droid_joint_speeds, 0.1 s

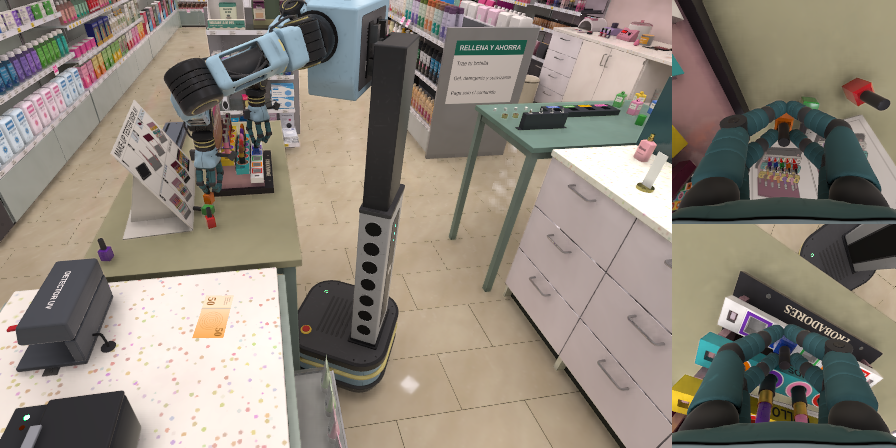R joints 89 19 -123 103 80 -58 -62, 383 -49 1007, 1 0 -100, -86 51 -1, 0, tips 18 -8 130, 19 8 130, -19 14 131, -19 -13 131. L joints 72 61 -110 110 67 -60 -18, 381 261 974, 0 0 -100, -27 96 0, 0, tips 18 9 130, 19 -4 130, -19 -13 131, -19 13 131. Torso joints 926. Base. Camera -334 1146 1610, 26 -77 -58, -94 -34 3

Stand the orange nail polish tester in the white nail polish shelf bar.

[0.00, 0.00, 0.00, 0.01, 0.00, 0.00, 0.01, 0.83, 0.000, -0.026, 0.001, 0.000, 0.020, 0.000, 0.000, 0.023, 0.000, 0.000, -0.019, -0.001, 0.30, 0.44, 0.22, 0.66, 0.20, -0.49, 0.21, 1.00, 0.000, 0.000, 0.000, 0.000, 0.000, 0.000, 0.000, 0.000, 0.000, 0.000, 0.000, 0.000, 0.000, 0.000, 0.000, 0.00]
